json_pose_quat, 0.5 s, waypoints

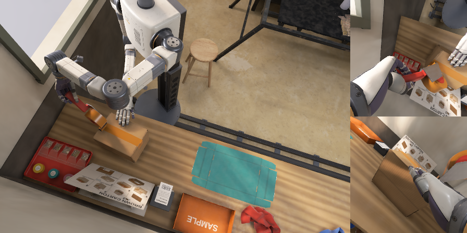R 346 183 944, 25 26 -93, 65 67 36, 29, tips 55 104 75, 27 143 97, 4 154 101, -18 145 97, -40 123 85. L 548 80 1226, 12 78 -61, -23 62 75, 17, tips 14 -30 124, 19 -62 126, 5 -62 126, -11 -49 119, -27 -56 109. Base. Camera 510 734 2241, -28 -26 -92, -79 61 6
{"right": {"position": [0.346, 0.183, 0.944], "rotation": [0.069, 0.367, 0.912, 0.168], "gripper": 0.029, "thumb": [0.055, 0.104, 0.075], "index": [0.027, 0.143, 0.097], "middle": [0.004, 0.154, 0.101], "ring": [-0.018, 0.145, 0.097], "little": [-0.040, 0.123, 0.085]}, "left": {"position": [0.548, 0.080, 1.226], "rotation": [0.107, -0.080, 0.895, 0.426], "gripper": 0.017, "thumb": [0.014, -0.030, 0.124], "index": [0.019, -0.062, 0.126], "middle": [0.005, -0.062, 0.126], "ring": [-0.011, -0.049, 0.119], "little": [-0.027, -0.056, 0.109]}, "base": [0.000, 0.000, 0.000]}

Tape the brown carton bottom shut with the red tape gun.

{"right": {"position": [0.345, 0.181, 0.933], "rotation": [0.058, 0.369, 0.916, 0.144], "gripper": 0.014, "index": [0.026, 0.138, 0.101], "middle": [0.004, 0.143, 0.112], "ring": [-0.018, 0.142, 0.100]}, "left": {"position": [0.542, 0.093, 1.214], "rotation": [0.100, -0.116, 0.900, 0.408], "gripper": 0.002, "thumb": [0.018, -0.069, 0.106], "index": [0.020, -0.035, 0.113], "middle": [0.005, -0.048, 0.120], "ring": [-0.012, -0.048, 0.119]}}
